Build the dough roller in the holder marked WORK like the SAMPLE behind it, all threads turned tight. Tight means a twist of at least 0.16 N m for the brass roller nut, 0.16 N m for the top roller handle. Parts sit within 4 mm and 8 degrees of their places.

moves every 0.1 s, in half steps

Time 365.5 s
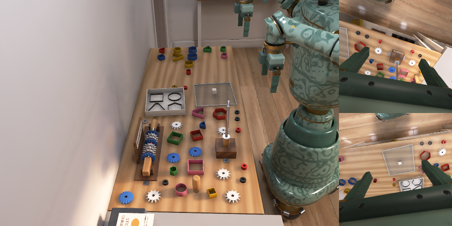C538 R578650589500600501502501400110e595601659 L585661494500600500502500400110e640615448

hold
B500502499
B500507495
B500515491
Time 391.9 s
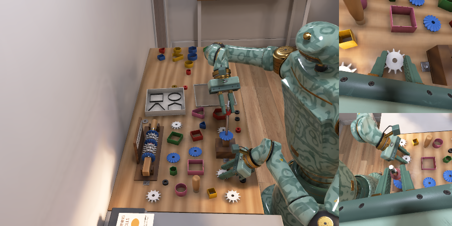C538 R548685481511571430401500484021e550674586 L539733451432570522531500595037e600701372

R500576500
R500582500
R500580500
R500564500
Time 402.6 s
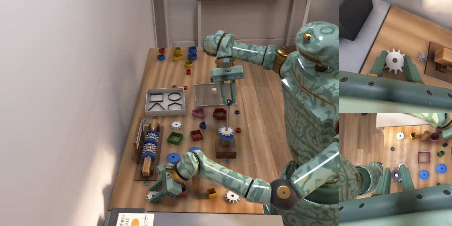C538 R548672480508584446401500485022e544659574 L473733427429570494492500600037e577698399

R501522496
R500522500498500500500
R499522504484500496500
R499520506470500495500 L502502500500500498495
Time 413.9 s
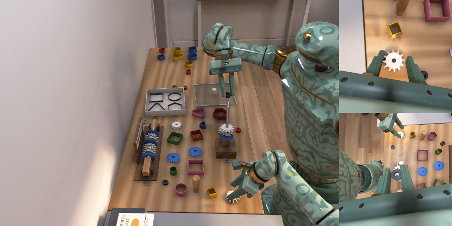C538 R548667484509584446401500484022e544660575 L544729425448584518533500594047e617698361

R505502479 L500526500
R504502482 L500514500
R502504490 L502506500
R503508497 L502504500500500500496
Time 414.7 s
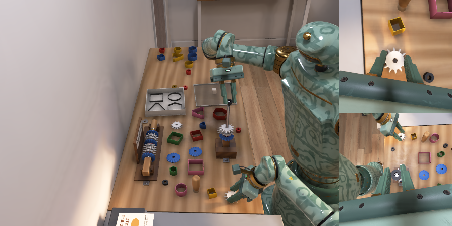C538 R549672479508584446401500484022e543662572 L544733425448583518533500594040e618700361

R500522498
R500522500498500500500
R500520502484500496500
R499520506472500496500 L502504500500498498495
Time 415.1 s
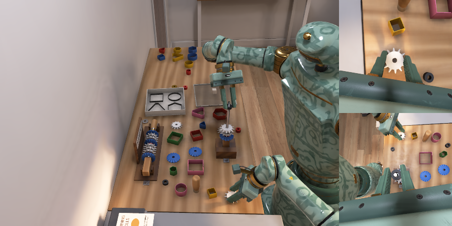C538 R549677479509581442401500484022e544668574 L544733425448583518533500594037e618700361

R501522506472500496500
R501524504480500498500
R502534500488500497500
R500546500
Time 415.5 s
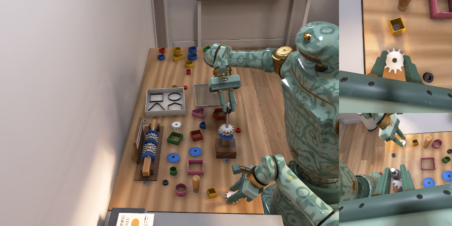C538 R548682480511571430401500484022e548679581 L544733425448583518532500595037e618700361

R500558500500500500500
R500564500
R500556500
R500544500
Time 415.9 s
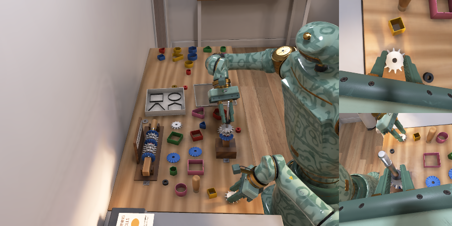C538 R548695480511571430401500484022e551686584 L544733425448583518532500595037e618700361

R500530500
R500522500500500500516
R500514500
hold
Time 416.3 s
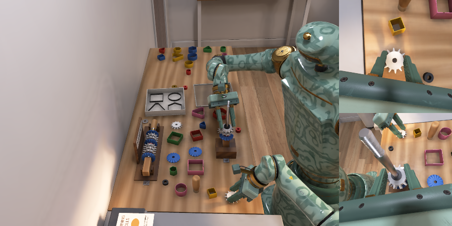C538 R548700480511571430401500484038e552688585 L544733425448583518532500595037e618700361

R502500500
R502500500500500500497
R500500500500500500490
hold
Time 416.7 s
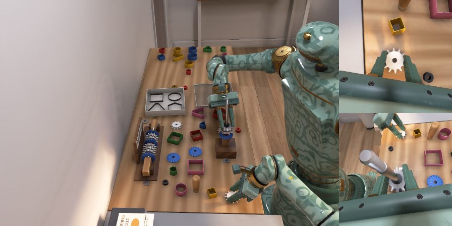C538 R548700480511570430401500484030e552688585 L544733425448583518532500595037e618700361

R502504502502500500508
hold
hold
hold
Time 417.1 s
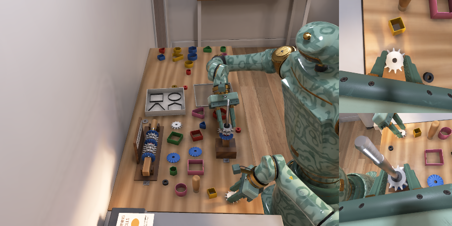C538 R549701480511571430401500484038e553689585 L544733425448583518532500595037e618700361

R498488518 L500484502500502500500
R495480538 L501462504500504498500
R500478562500498500500 L504436517498510498500
R509490576500492500500 L507424530497518495500
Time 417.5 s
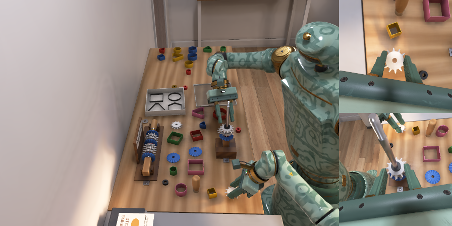C538 R548698487511571430401500484038e556686591 L544726426449584519536500593037e615697361

R528524574500482500500 L508420547495528493500
R547562562500474500500 L510424558496534491500
R557580554500470500500 L512424566496536491500
R560582553502470498500 L511420568494536492500
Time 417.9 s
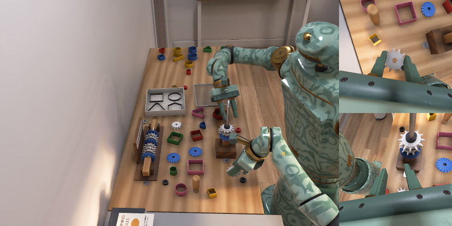C538 R556708501522570433405499468038e569686604 L546709438460587527556500583037e601687365

R556578550502472498500 L513416571494534492500
R549570546500474500500 L513416571494532492500
R539554536500480500500 L511416570495530495500
R527536525502486500500 L511416570495526495500e439432560
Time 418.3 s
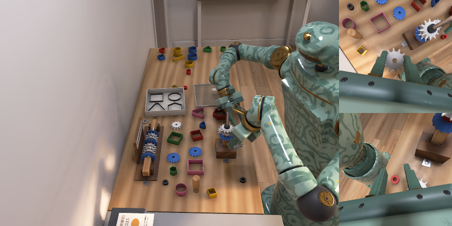C538 R567722511535570438413500451038e578686611 L548692453471590531574500568037e585672374

R515518514 L511414568497522497500
L509416568497520497500
L508422563497516497500
L508430557498512498500
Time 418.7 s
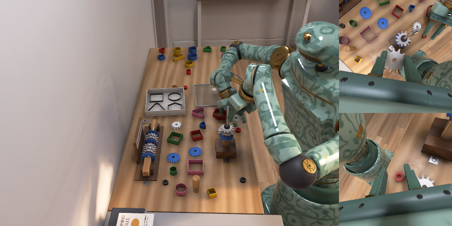C538 R569725512536571439414500449038e579685612 L549674467478592532583500556037e576656388

L506446544500508500500
L505462532500506500500
L503480515
hold
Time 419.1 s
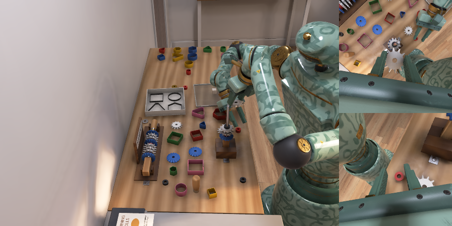C538 R569725512536571440414500449038e579685612 L550665475480593532585500552037e574648395

L502500500
hold
hold
hold
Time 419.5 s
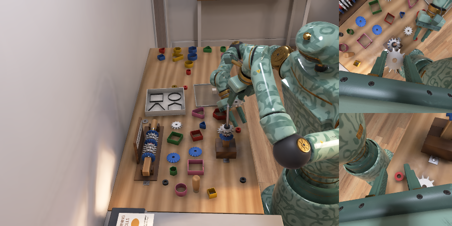C538 R569725512536571440414500449038e579685612 L550665475480592533585500552037e574648395

R498516498 L495500511
R497532495 L491500523
R499538496 L484500533
R500534498 L482500535500500502500
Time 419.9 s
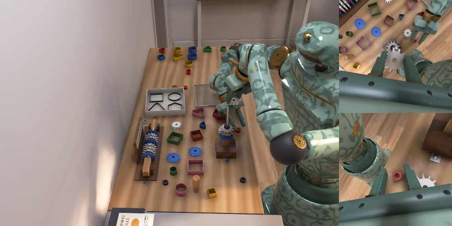C538 R568730512536571439414500449038e579688611 L548665479481593532585500552037e572648399

R500524500 L483504531
R500512500 L486508526
R500504500 L492510517
R502502500 L496510507
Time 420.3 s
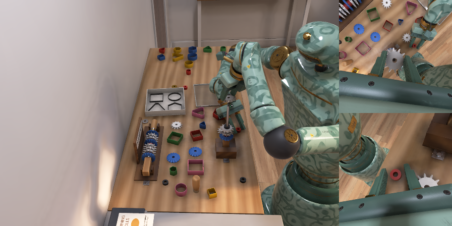C538 R568734512536571439414500449038e579689610 L545667484480593532586500552037e570649405

L500514502
R500502500500500500463 L500520500
L500524502
L499524504
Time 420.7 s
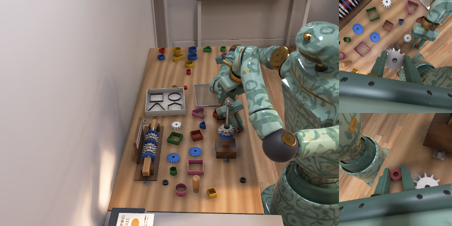C538 R568734512537571439414500449021e579689611 L545671485480592532585500552037e569653404

R500504500 L499522504
L500522500502500500500
L503522497513500507500
L503520495524500514500
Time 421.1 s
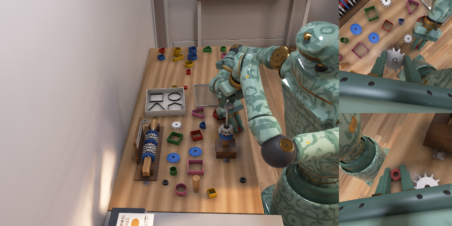C538 R568734512537570439414500449021e579689611 L545676485478591536585500552037e569658402

L503522495524500514500
L501524496516500510500
L500532498
L502540500
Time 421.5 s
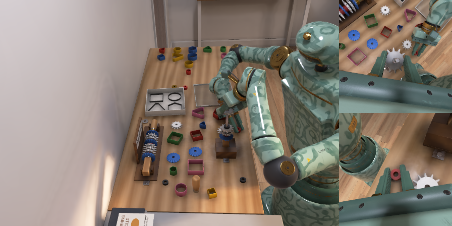C538 R568734512537570439414500449021e579689611 L545682484472584546585500552037e570671397

L500550500500500500500
L500556500
L500550500e508550500
L500538500
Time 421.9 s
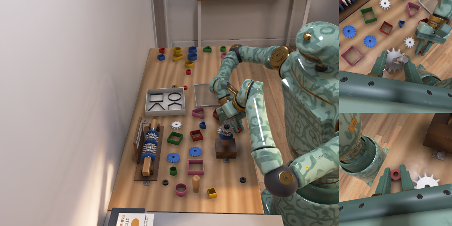C538 R568734512537570439414500449021e579689611 L545693484472584547585500552037e572681397

L500528500
L500520500500500500534
L502512500
L502506500
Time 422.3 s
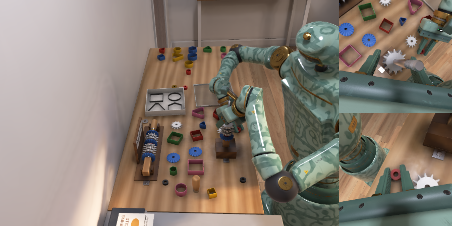C538 R568734512537570439414500449021e579689611 L545698484472584547585500552071e573685397

L500502500
hold
hold
hold
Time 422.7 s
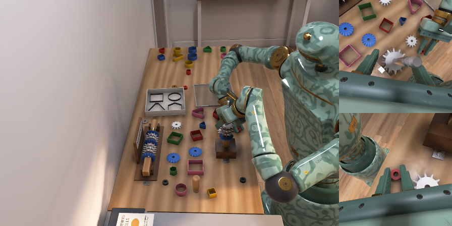C538 R568734512537570439414500449021e579689611 L545698484472584546585500552071e573686396

hold
hold
hold
R500486498 L509490488
R500466498 L517482471
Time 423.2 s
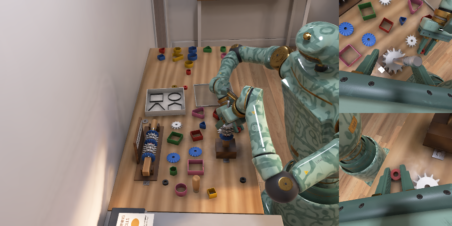C538 R568733512536571439414500449021e579689611 L545697483472584546585500552071e573685395

R497440495 L517470453502498502500
R490422490502504500500 L505468444502494502500
R480410481502510500500 L461482456504488501500
R473406475502514502500e465480482 L417498475505484503500
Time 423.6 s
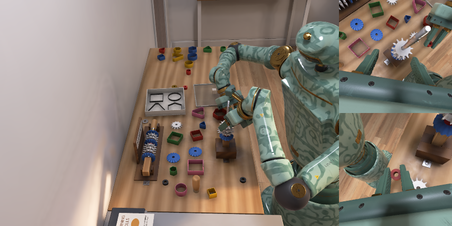C538 R566717509533572439412500452021e575685609 L544692473468583547583500556071e577682387

R469406474502514502500 L396512489507480504500
R469404473504514501500 L395518495507478506500
R471404473504516501500 L396526499506478508500e491540539
R469404473504516501500 L399536502506476508500
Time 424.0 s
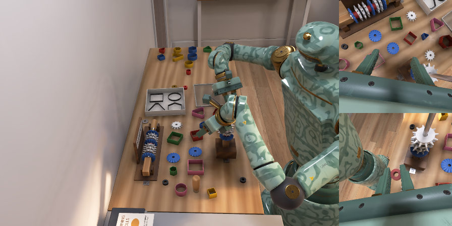C538 R559697504526574438408500462021e565681603 L522696471459579545574500567071e576688393

R469404473504514501500 L406548509506474508500
R469404473504514501500 L411558513508474510500
R469406474503516503500 L422568517506476510500
R471408473503516503500 L432574521506478510500
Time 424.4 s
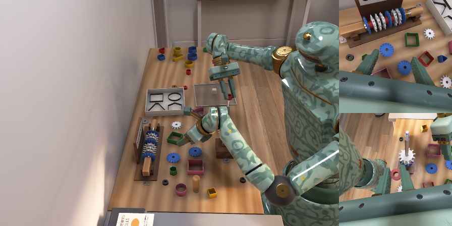C538 R552677498518577439404500472021e554673593 L503708473448575540561500579071e575697402

R476424462502516500500 L445574524504480509500
R482446453502516500500 L458570523505482507500
R492478455504512501500 L471556520503486505500
R500500463502508502500 L482538516503490505500
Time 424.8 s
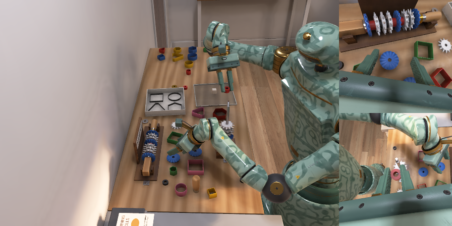C538 R547666490511579440402501483021e547664582 L494722477440572535551500586071e576704410

R502506480500504502500 L491520510501494504500
hold
hold
hold
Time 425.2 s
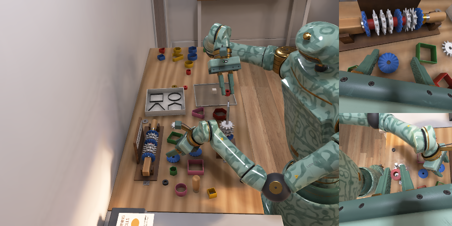C538 R548667487509579439401500484021e546664580 L493725478438571534548500587071e576706412

R502498492 L501500496500506500491
R500500482 L498504491500512500500
R501500476 L495514487500516500500
R504500474 L495524487502516500500
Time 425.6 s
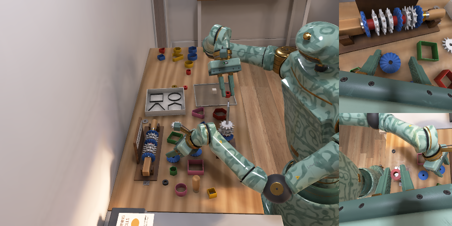C538 R548667484510579439401500484021e545664577 L492727477441571538555500584062e577705410

R505502479 L498532491
R504502482 L500532498500504500500
R504504491 L502524500
R503506497 L502512500
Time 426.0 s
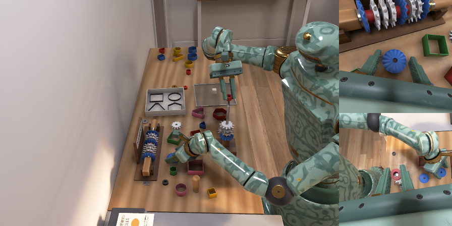C538 R548667480509579439401500484021e544664574 L492733476443571542559500581062e578707409

R502514498 L502506500
R500522498
R501524496 L500500500
R501522496 L500498500500500500460
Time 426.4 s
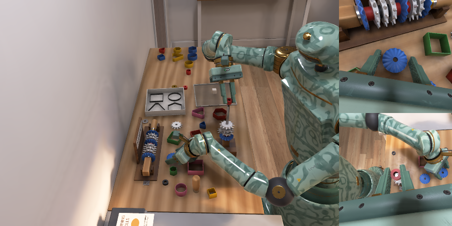C538 R548672480510579439401500484021e544666575 L492734476443571541559500581062e579708409

R503522497 L502498500500500500460
R502522500498500500500 L502500500500500500490
R501522504490500498500 L500500500500500500490
R501522506484500496500 L500500500500498500490
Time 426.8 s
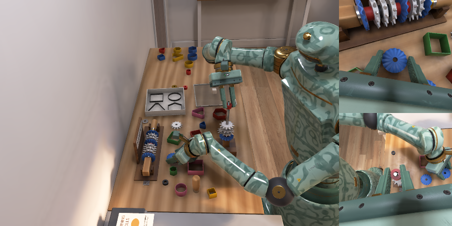C538 R548677479510577437401500484021e545671577 L492734476443571541559500581054e579708409

R501522504484500496500
R502522502488500499500 L502500500500500500500
R500528500492500500500
R500536500
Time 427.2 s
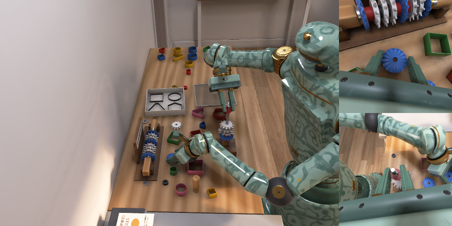C538 R548682480511571430401500484021e548679581 L492734476443571541558500581054e579708409

R500544500
R500548500
R502542500
R502534500
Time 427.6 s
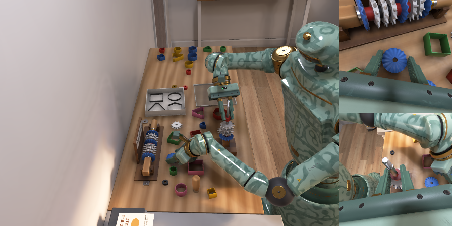C538 R548691480511570430401500484021e550684584 L492734476443571541558500581054e579708409

R500526500502500500500
R500520500502500500516
R500512500
hold
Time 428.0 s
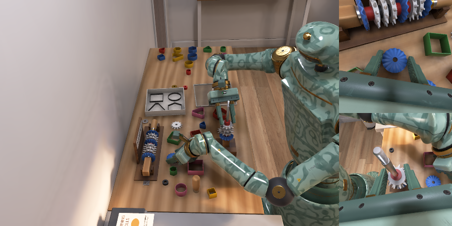C538 R548696480511571430401500484037e551686584 L492734476443571541558500581054e579708409

R502502500
hold
hold
hold
hold
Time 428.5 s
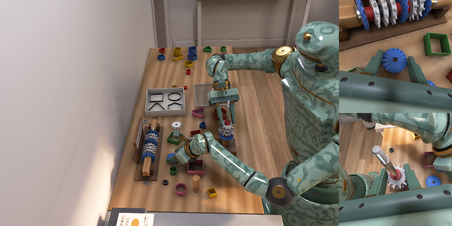C538 R548696480511571430401500484037e551686584 L492734476443571541558500581054e579708409

hold
R498492518 L500480500
R494482538 L502456500
R489472559500502500500 L512430501498502500500
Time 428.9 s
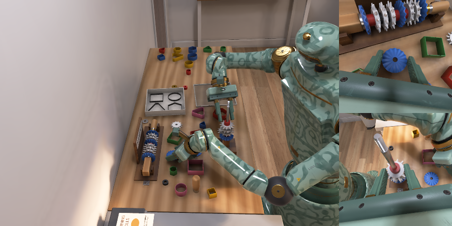C538 R547694485511571430401500484037e553685587 L492728476443571541558500581054e578706409

R485472575500506500500 L529416498498506498500e489472485
R472490588500516500500 L552414495497510495500
R458510595500524500500 L573418494494512492500
R454524596500528500500 L584424492492514492500
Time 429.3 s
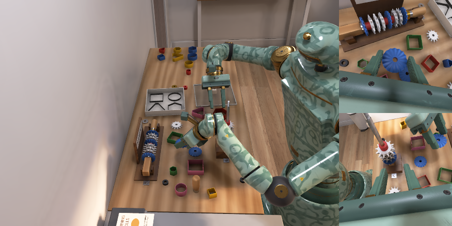C538 R540693504502570429400500498037e565681603 L504711475448574542563500577054e576700403

R454528594500530500500 L586424491492514492500
R456530597502530500500 L586424491494514492500
R456530597502530500500 L586424491494512492500
R457530599500530500500 L586426491494510492500
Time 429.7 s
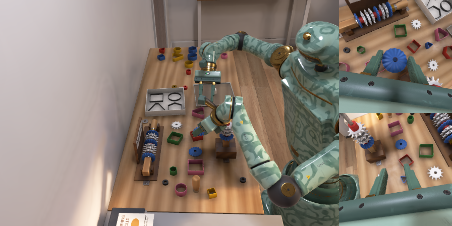C538 R530700525486571430402500520037e583674616 L521694473455578543570501572054e575689395

R461530600500532500500 L586424491494510492500
R465530601502532500500 L586424493495510493500
R467530601502532500500 L586422491495508495500
R467530601500532500500 L584424490495506495500
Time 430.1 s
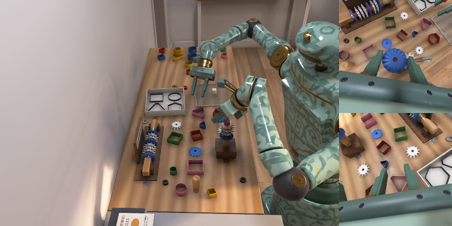C538 R522707546471571436409501542037e597661621 L539678471460581543574501567054e575673388

R470532604500532500500 L584424492497506495500
R472532604502532500500 L574430500497506495500
R476532605502530500500e532484503 L559442509
R478532606500530500500e526488502 L528472521498504498500
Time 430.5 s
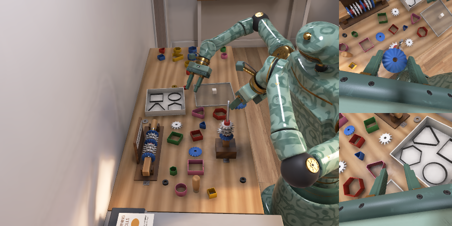C538 R516714569457571444421501561037e605654622 L553665472463582543576500565054e577656386

R480532606500532500500e522490501 L500498529
R482534607502532500500 L489508520
R484532605502530500500 L494502507500500500500
R490528598500528500500 L502498500
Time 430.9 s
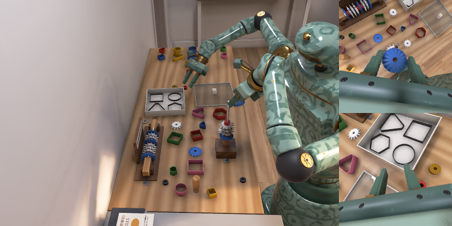C538 R512721591445571455437500578037e609653622 L551666476464583543577500564054e575655389

R494526589500526500500
R495520569502520500500
R497514549502514500500
R499506524500508500500
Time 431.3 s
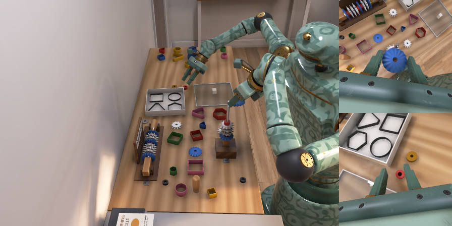C538 R511725604440571463448500585037e610654623 L551666476464583543577500564054e575655389

hold
hold
hold
hold
R494504499500500500497 L496500509
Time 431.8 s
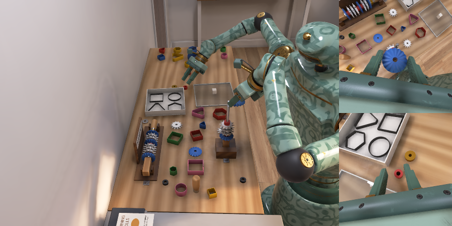C538 R511725605440571463448500586036e610654623 L551666476464583543577500564054e575655389

R488510497 L490500518
R488518497 L482500527e483508529
R497522497 L477500530
R500528498 L477504528
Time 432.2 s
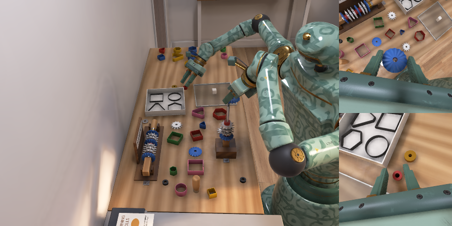C538 R509729604440571463448501585034e607656623 L547666481464583543577500564054e572656395

R500530500 L483508521
R502524500 L491510512
R502512500 L495510505
R502504500502500502500 L500514502
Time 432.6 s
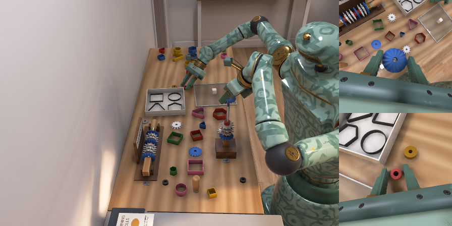C538 R509734604440571463448500585034e606658623 L545669484464583543577500564054e570658398

R500502500 L502520502
L500522502
R502500498500500500466 L499522504
R502500498 L500522502
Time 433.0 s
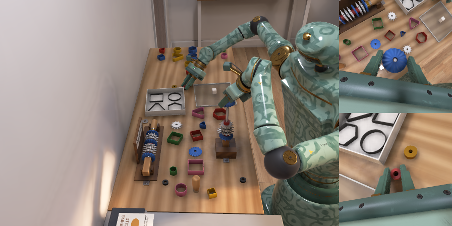C538 R510734604439570463448500585022e606659623 L544674484464583543577500564054e570662398

L500522500502500502500
L500522498512500509500
L503522497521500517500
R500500500 L505522495521500517500
